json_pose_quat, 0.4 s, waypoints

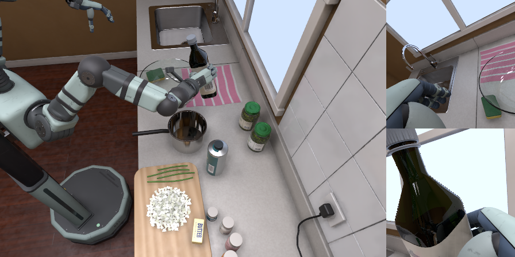R 553 -498 342, 69 56 -46, 72 -63 30, 63, tips 12 5 104, 17 82 106, 2 80 105, -12 78 102. L 479 -45 394, -1 -20 -98, -99 10 -1, 81, tips 13 10 103, 18 -89 104, 3 -89 105, -11 -90 102. Camera -43 -899 965, 47 34 -81, 60 -80 1
{"right": {"position": [0.553, -0.498, 0.342], "rotation": [0.090, -0.744, -0.419, -0.513], "gripper": 0.063, "thumb": [0.012, 0.005, 0.104], "index": [0.017, 0.082, 0.106], "middle": [0.002, 0.080, 0.105], "ring": [-0.012, 0.078, 0.102]}, "left": {"position": [0.479, -0.045, 0.394], "rotation": [0.070, 0.667, -0.738, 0.071], "gripper": 0.081, "thumb": [0.013, 0.010, 0.103], "index": [0.018, -0.089, 0.104], "middle": [0.003, -0.089, 0.105], "ring": [-0.011, -0.090, 0.102]}}

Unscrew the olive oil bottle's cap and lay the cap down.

{"right": {"position": [0.553, -0.495, 0.346], "rotation": [0.088, -0.743, -0.420, -0.513], "gripper": 0.048, "thumb": [0.015, 0.047, 0.094], "index": [0.018, 0.067, 0.108], "middle": [0.003, 0.063, 0.103], "ring": [-0.011, 0.070, 0.102]}, "left": {"position": [0.479, -0.043, 0.394]}}
